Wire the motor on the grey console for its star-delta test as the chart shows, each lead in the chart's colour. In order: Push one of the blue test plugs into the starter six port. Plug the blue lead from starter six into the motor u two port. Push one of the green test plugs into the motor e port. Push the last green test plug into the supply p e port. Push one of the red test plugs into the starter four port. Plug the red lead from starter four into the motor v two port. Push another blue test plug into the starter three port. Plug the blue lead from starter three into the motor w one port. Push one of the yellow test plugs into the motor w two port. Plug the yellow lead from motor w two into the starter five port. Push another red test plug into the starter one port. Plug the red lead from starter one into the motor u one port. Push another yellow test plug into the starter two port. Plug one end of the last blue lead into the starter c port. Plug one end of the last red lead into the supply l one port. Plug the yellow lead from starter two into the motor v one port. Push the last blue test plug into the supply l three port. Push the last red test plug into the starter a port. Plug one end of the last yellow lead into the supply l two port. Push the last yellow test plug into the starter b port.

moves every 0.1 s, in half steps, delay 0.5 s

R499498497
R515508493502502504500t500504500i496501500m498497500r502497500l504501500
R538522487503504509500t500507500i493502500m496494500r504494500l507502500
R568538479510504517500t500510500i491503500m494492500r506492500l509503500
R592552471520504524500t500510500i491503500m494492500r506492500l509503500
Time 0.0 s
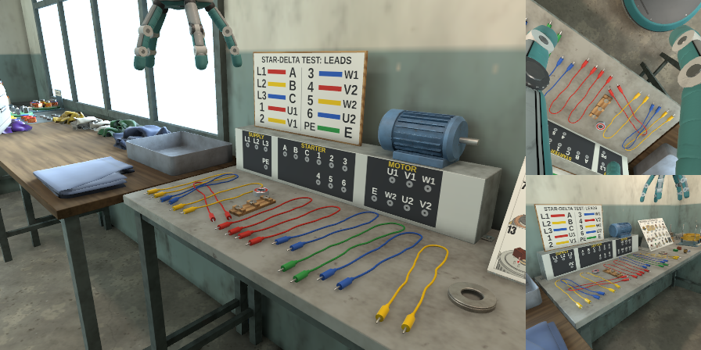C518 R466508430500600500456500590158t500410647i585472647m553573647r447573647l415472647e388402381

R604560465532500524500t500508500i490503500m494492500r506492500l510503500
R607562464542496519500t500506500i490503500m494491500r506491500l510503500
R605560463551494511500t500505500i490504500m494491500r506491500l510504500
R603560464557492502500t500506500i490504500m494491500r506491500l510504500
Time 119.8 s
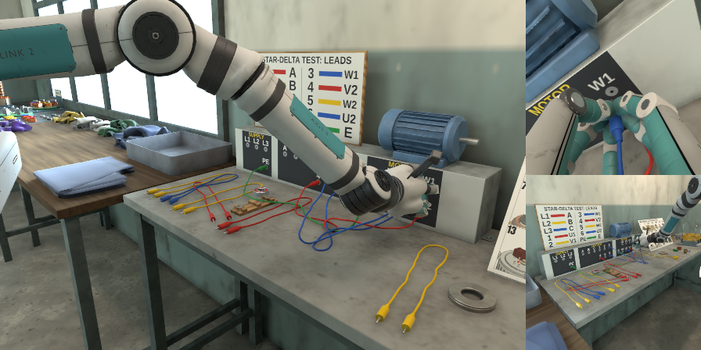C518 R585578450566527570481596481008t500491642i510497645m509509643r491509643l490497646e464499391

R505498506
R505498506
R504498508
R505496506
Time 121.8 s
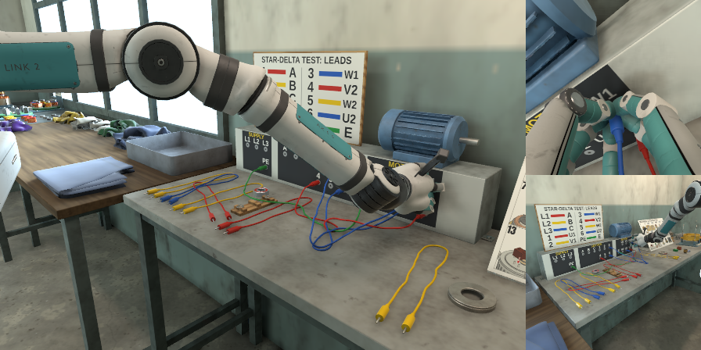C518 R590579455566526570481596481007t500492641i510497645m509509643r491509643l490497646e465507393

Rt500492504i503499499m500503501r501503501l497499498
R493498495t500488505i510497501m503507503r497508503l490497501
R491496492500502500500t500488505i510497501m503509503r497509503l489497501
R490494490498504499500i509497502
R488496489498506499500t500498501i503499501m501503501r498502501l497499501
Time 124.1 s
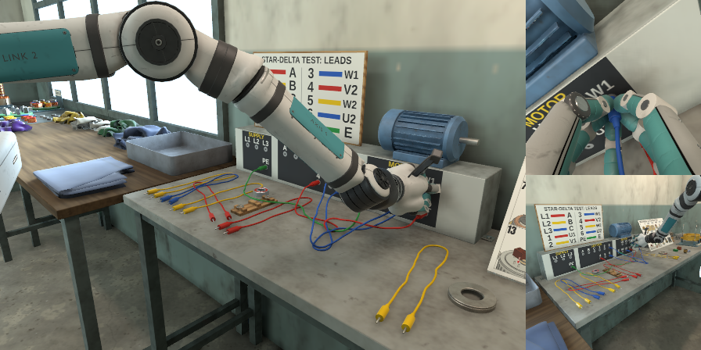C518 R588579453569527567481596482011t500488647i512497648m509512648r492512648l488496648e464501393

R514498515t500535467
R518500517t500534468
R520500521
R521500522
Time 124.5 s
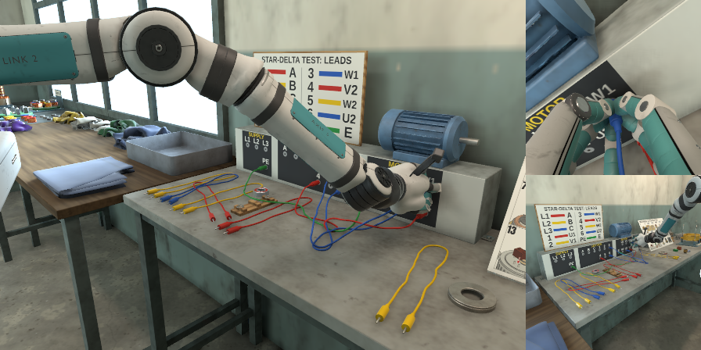C518 R589579454569527567481596482007t500492645i510497646m508510647r492510647l491497646e464503393

hold
R500506500t500531471i456511448r534464444l546513445
Rm469464446r534467446l545516445
hold
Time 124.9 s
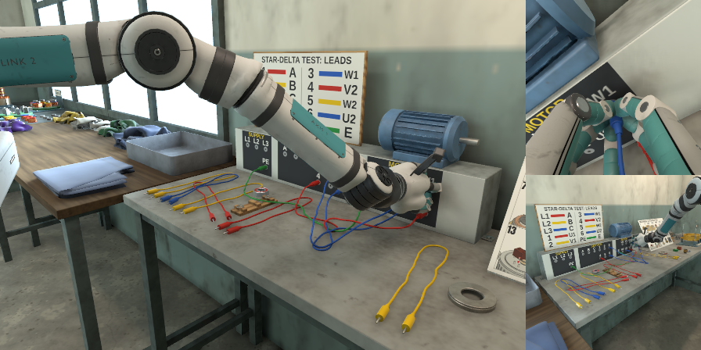C518 R589579454569527567480596481006t500493644i509499645m507511647r491510647l490498646e464504394

hold
Rm469463445
hold
R494508501t500527475i461511455m471465451r531467452l542515451
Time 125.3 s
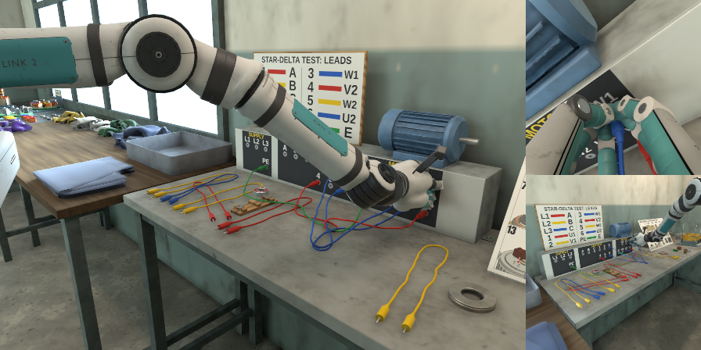C518 R590578455569526567481596482003t500496642i506499644m509506646r488503645l492496645e465504394

R493508500t500511490i478506479m481479476r520480476l525510477
Rt500490502i504497499m497501496r503502497l498501497
Rt500483504i514494502m504511500r496512501l487497501
R485504490i513495503m503510501
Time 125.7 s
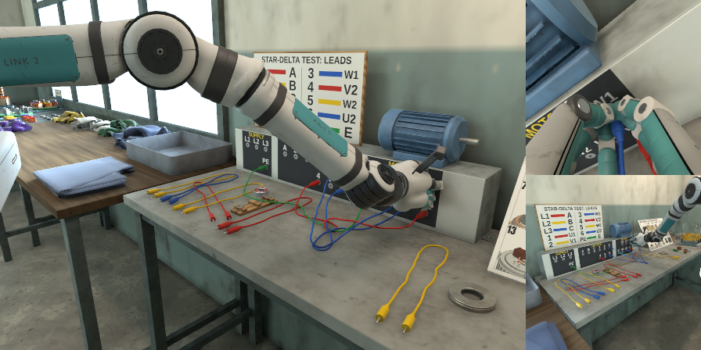C518 R590577455569526567481597482003t500496642i506499644m509507646r487504645l492496645e465504394

R471494475m502508501r498508501
R457478456500506507500r502506501
R444464440503516521500
R441452430507530536500
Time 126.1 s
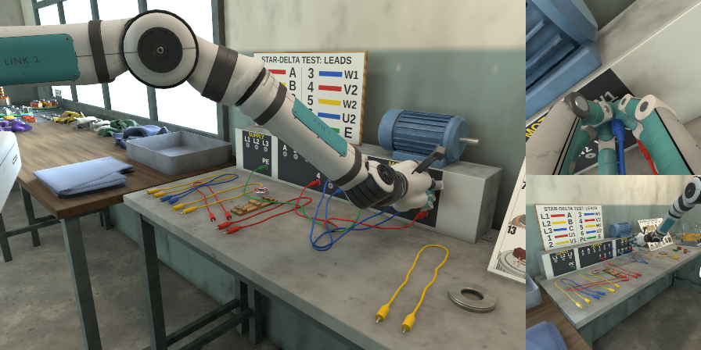C518 R590578455569526567481597482008t500492642i508498644m511508646r487505645l491495645e465503394

R446458419514550553500
R456466412519568564500
R465476413524580565500
R472484420527582560500
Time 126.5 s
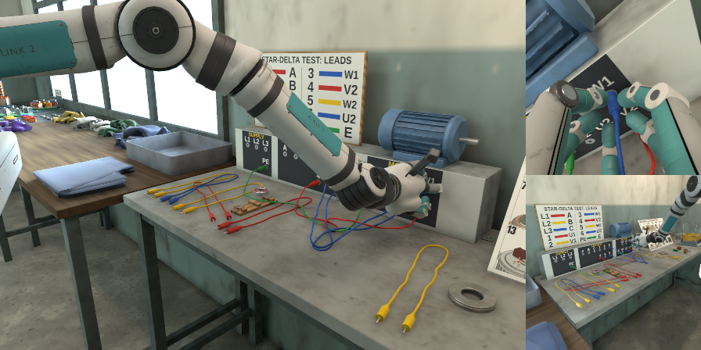C518 R584577449570528566478596482028t500478646i520493646m513518646r485516646l479493646e463494392

R476492433526574547500
R482494442523568537500
R482496444523570537500
R483494440527576538500
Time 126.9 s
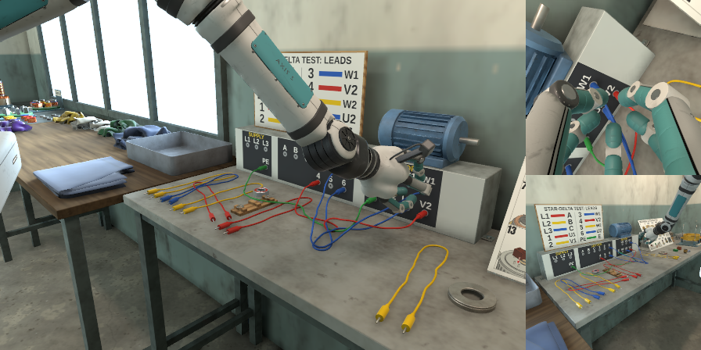C518 R573569431575549544443582506029t500478646i521493647m513518646r487518647l479493647e454468389

R482496434529584539500
R480502430530590538500
R479512428530592538500
R480520426530594538500
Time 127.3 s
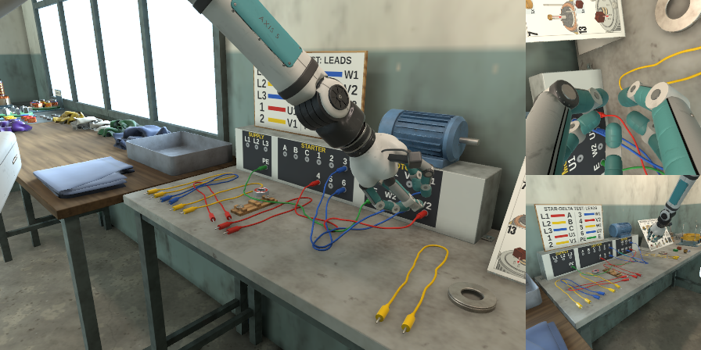C518 R568568415569571515435552555029t500478646i521493647m513519646r487518647l479493647e447459389

R480530423529594539500
R478544422526588540500
R480552426524578536500
R483548440517558528500
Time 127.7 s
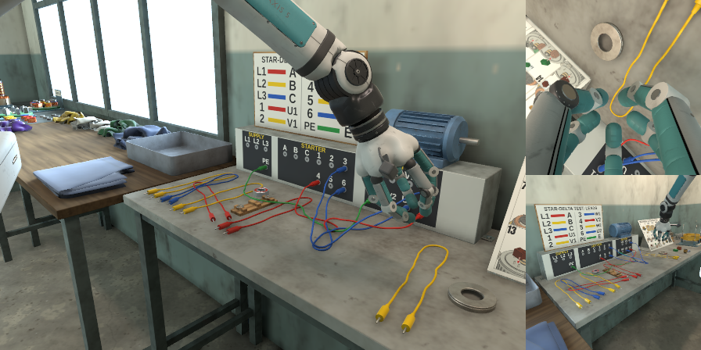C518 R564568401549587495472521594029t500478646i521493647m513519646r487518647l479493647e448459388

R486536457509536518500
R490518479504518508500
hold
hold
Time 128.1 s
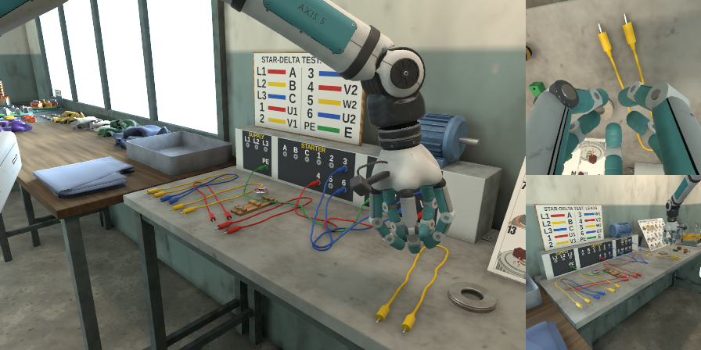C518 R558576384516599493538501593029t500478646i521493647m513519646r487518647l479493647e456471381

hold
R497526493500488500500
R498554489501480498500
R498564489501484498500
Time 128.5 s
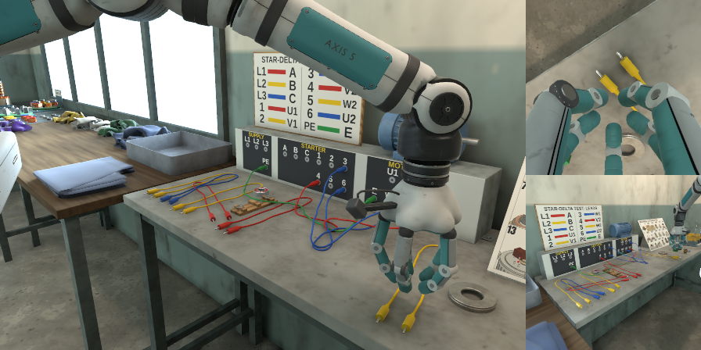C518 R555584375499600500565501576029t500478646i521493647m513519646r487518647l479493647e461482375

R498554492499490497500
R496544495
R497532498
R497516501500500500500
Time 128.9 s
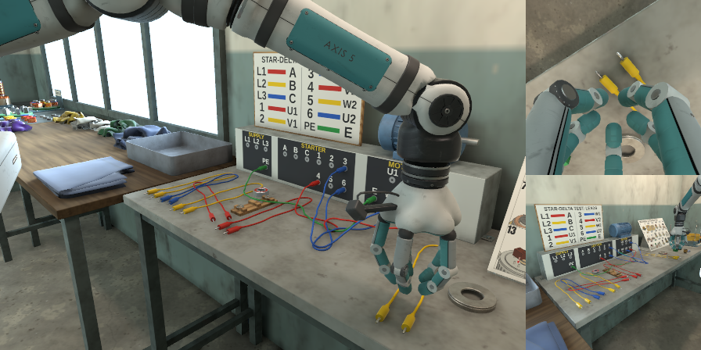C518 R555586375499600499562501578029t500478646i521493647m513519646r487518647l479493647e462483375

hold
R499500502
Rt500499501
Ri499500500r500499500
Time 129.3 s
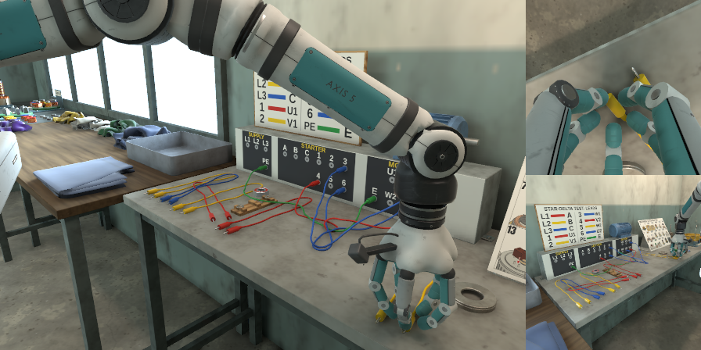C518 R555599373500600500555500583029t500478646i521493647m513519646r487518647l479493647e464489374

R497496501t500503500i496501500m498497500r502496500l504502500
R497488501t500505500i495502500r503496500
R498484499t500505500i495502500m498496500r503496500l505502500
R498484499t500499500i495502500m500501500r501500500l505502500
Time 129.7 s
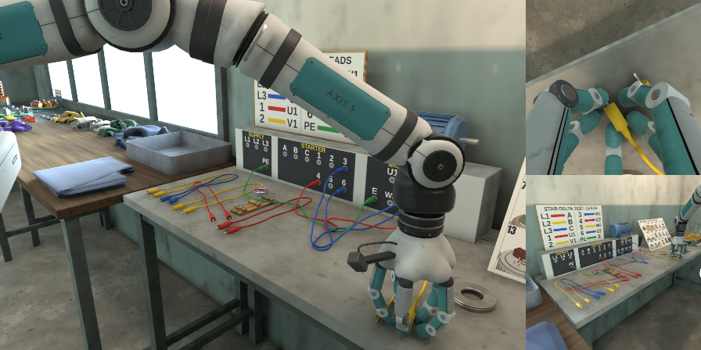C518 R555601373500600500555500583029t500478646i521493647m513519646r487518647l479493647e464491374

R496488499t500498500i495502500l505502500
R497492501i495502500l505502500
Ri494502500r500500499l506502500
Ri499500500l506502500
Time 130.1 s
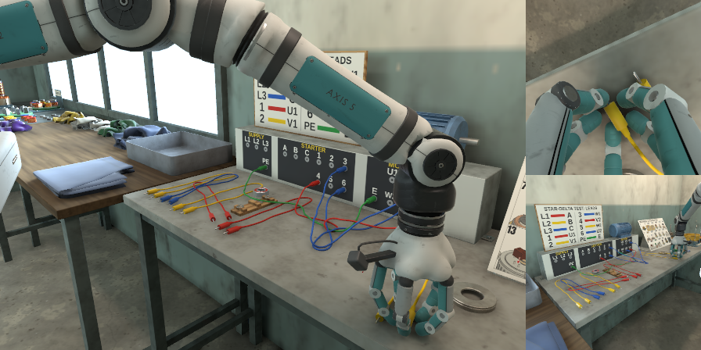C518 R555600373500600499555500583025t500480647i518494647m512517647r488516647l481494647e464490374

Rt500503499i496501497m498497498r503496498l504501497
hold
Ri495501497
Rm498498499
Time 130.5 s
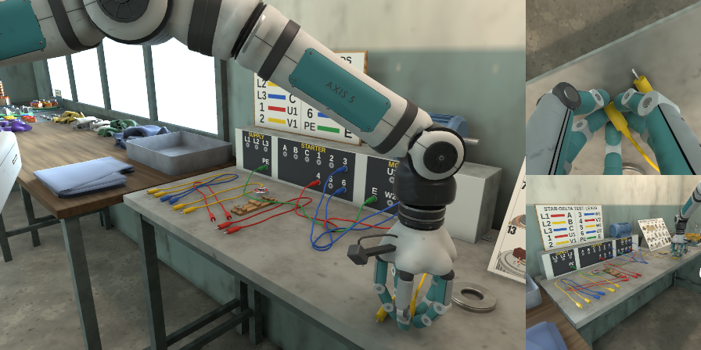C518 R555598373500600500555500583026t500479647i513496647m513518647r488516647l486496647e464489374

hold
hold
hold
R496496499
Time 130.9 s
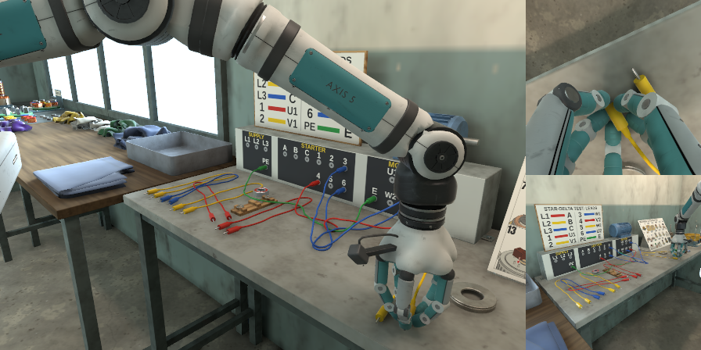C518 R555598373500600500555500583023t500481646i513496647m513517646r489515646l488497647e464489374

hold
hold
hold
R503498507t500502499i494501497m497497499r504497498l505501498
R507496515t500506497i488503493m494492496r507492495l511503494
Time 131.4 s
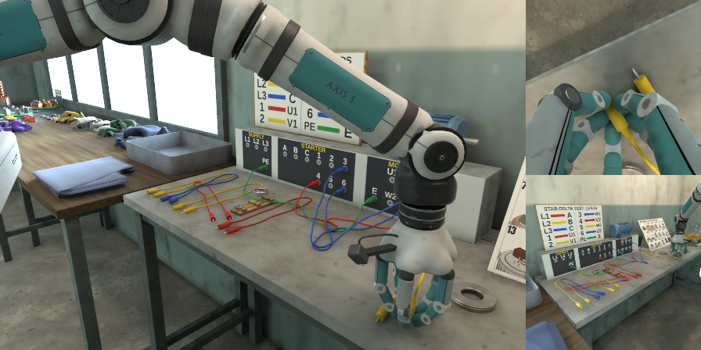C518 R555598373500600500555500583022t500482646i513496647m512516646r489514646l488497646e464489374

R509496516t500511494i481505488m490487491r511486490l517505489
R508496513t500512493i480506486m489486490r512486489l519505487
Ri480505487m490489492
R498496503t500505497
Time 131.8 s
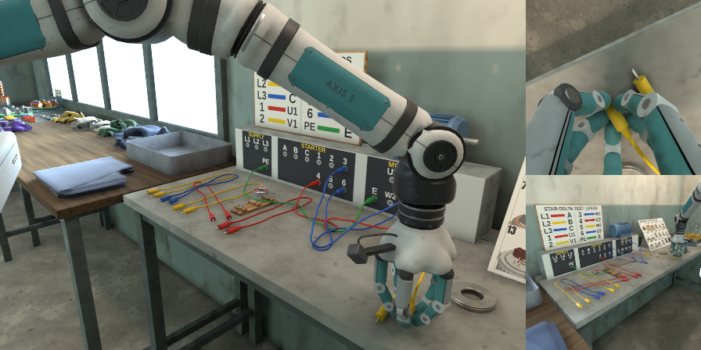C518 R555598373500600500555500583022t500482646i513496647m512516646r489514646l488497646e464488374

R497496501r509489491
Ri482507488m492491493
hold
Rt500511492i473510478m486483485r515481483l526508479
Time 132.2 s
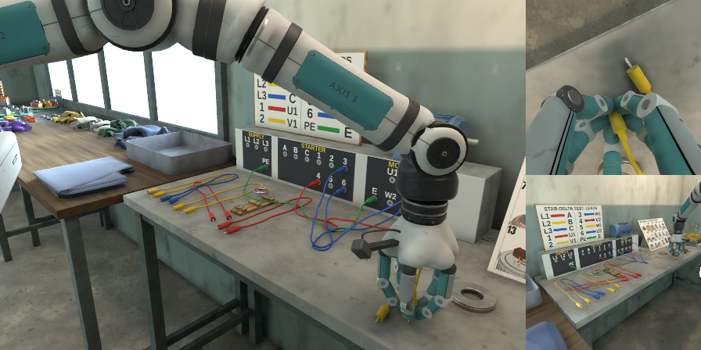C518 R557598376500600500555500583010t500489642i511496646m510511643r491510644l490497645e464491375

Rt500515490i468511473m484480481r517478479l530510475
R499486502i467511472m483479480r518479479l530510474
R502466504r519481480
R501454506l530509475
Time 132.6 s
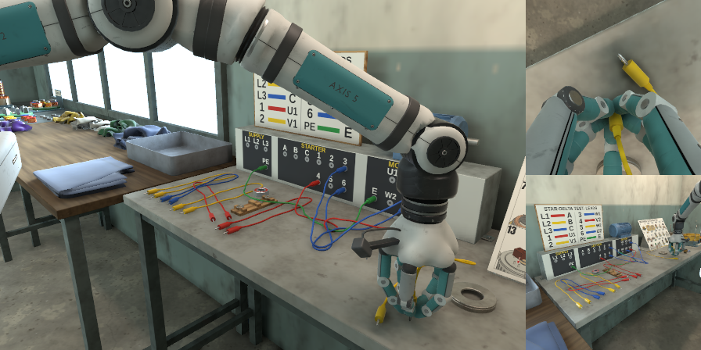C518 R557597376500600500555500583009t500489642i511496646m509510643r492510644l490497645e464491375

R501452506r520480480
R499464504
hold
R500496500
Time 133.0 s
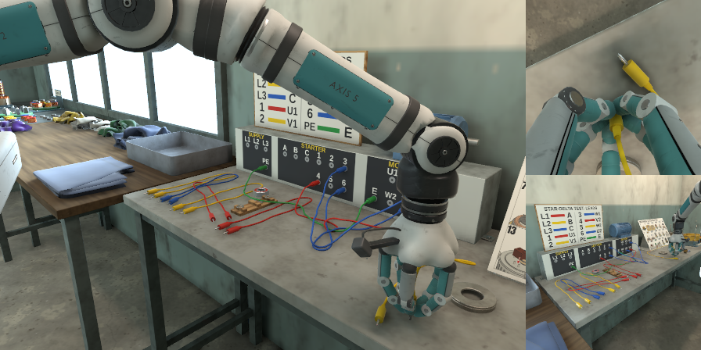C518 R557597376500600500555500583007t500491641i510497646m510510643r490507643l491497644e464491375

Rt500514490i467510472r520481479
hold
R497496501
R499478509506506499500
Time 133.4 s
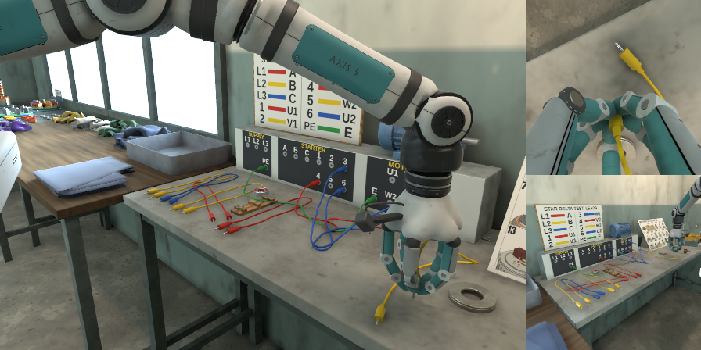C518 R558588377500600500555500583007t500491641i510497646m509510643r491508643l491497645e463486376

R500456522511512498500
R501436537525530495500m482480479r521482479
R503424553542550495500
R504430561555564501500
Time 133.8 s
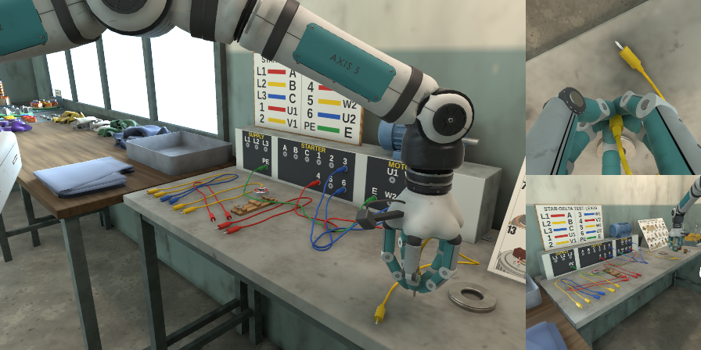C518 R558587377500600500555500583007t500491641i510497646m510510643r491508643l491497645e463486376

R502448567559570509500
R503470570562570516500
R503486570563568521500
R502498567561566527500i467509471r522482479
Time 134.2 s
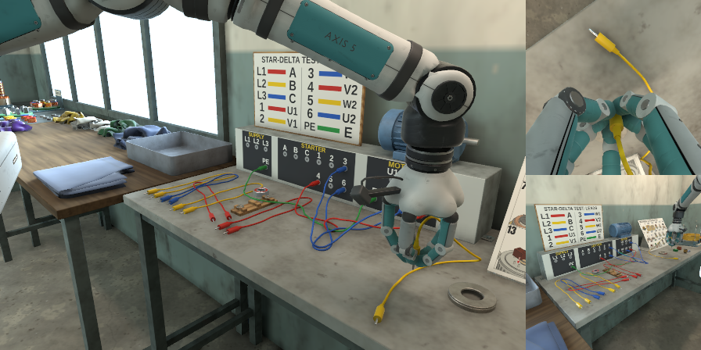C518 R559577384504599513568488572007t500491641i510497646m510510643r491508643l491497644e461481375

R500508563559564533500
R499514562559564538500
R499516562558564542500
R499518562559562545500
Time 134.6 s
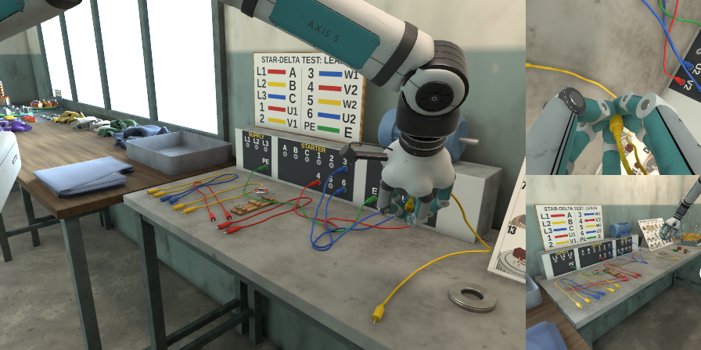C518 R560567400513585550595474519007t500491641i510497646m510510643r491508643l491497644e458474372

R498518564558560547500m481480479r523483479l529509475
R498518567557558548500
R499518569554556549500
R501520573555554550500
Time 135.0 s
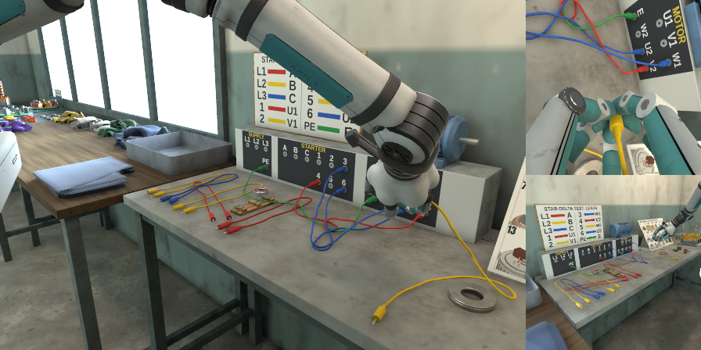C518 R561569415524562574594504466007t500491641i510497646m510510643r491508643l491497644e459475371

R503522577555554550500
R506532584557554551500
R510542592557552551500
R517554592551544542500
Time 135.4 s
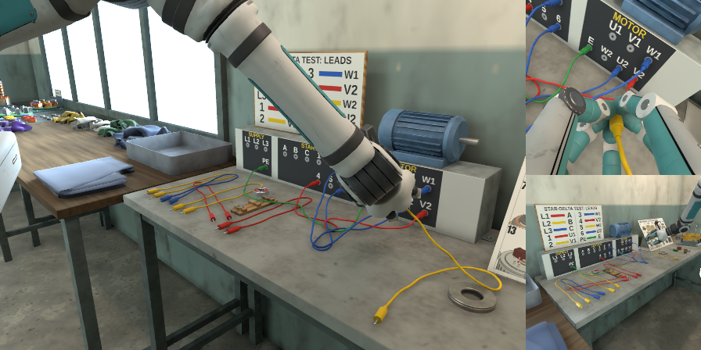C518 R562572430542541581561554442007t500491641i510497646m510510643r491508643l491497644e460478376

R522560585543534529500i467511472m482479479r519478477l530510474
R520556567528522516500
R517542546
R510522524
